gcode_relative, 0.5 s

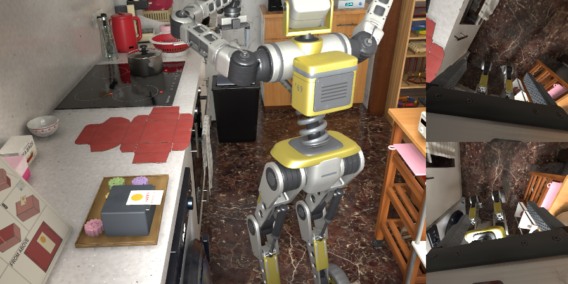R 297 -168 288, 0 0 -100, 0 -100 0, 110. L 445 86 233, 0 0 -100, 0 -100 0, 110. Base. Camera -1097 736 684, 83 -29 -47, -35 -93 -5

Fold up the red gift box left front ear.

T1 G91 G1 X0.7 Y0.5 Z0.1
T2 G91 G1 X-0.3 Y0.6 Z0.2
M100 (base) -1.2 0.0 7.0
